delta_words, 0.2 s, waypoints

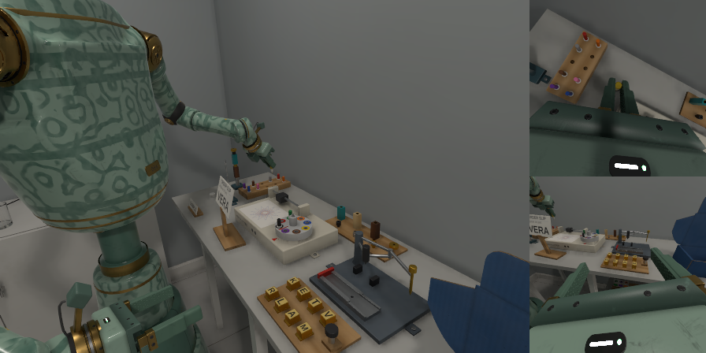R -174 369 412, 77 8 63, 63 -25 -74, 110. L -6 381 1152, 44 78 45, 71 1 -71, 10. Base. Camera 543, -3 35 94, 100 8 0

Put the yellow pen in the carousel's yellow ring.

R right 0 L right 14 up 1 near 55 cw 6 close 10 B500500500
